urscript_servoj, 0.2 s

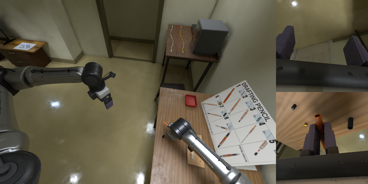R joints 66 8 -93 80 51 -71 -7, 541 62 79, 29 9 -95, -96 8 -29, 12. L joints 54 88 -59 129 86 -87 41, 347 416 265, 0 0 -100, 0 -100 0, 94. Torso joints 388. Base. Camera 216 51 752, 46 42 -78, 68 -74 0
servoj([1.1439, 0.1371, -1.6163, 1.4046, 0.8900, -1.2454, -0.1248]) # right
rq_move(221) # right
servoj([0.9450, 1.5327, -1.0263, 2.2596, 1.5030, -1.5223, 0.7224]) # left
rq_move(0) # left
set_torso([0.388])
set_base([0.000, 0.000, 0.0000])

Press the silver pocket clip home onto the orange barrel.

servoj([1.1892, 0.1802, -1.7253, 1.5597, 0.7465, -1.1907, -0.2404]) # right
rq_move(255) # right
servoj([0.9450, 1.5317, -1.0265, 2.2599, 1.5018, -1.5230, 0.7236]) # left
